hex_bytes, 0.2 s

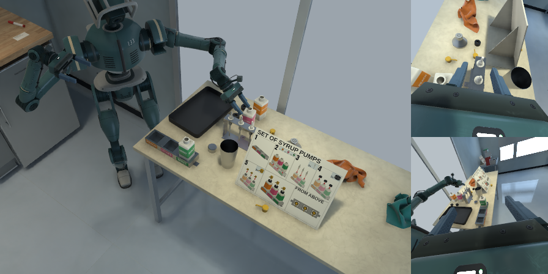R -528 976 1270, 93 23 -30, -32 3 -95, 110. L 201 1189 1274, 61 64 -46, -61 1 -79, 52. Base. Camera 1420, 1 74 68, 100 -1 0

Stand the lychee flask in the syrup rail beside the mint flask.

8008008008008008000007ED6B17EC95D8006D386E800800800
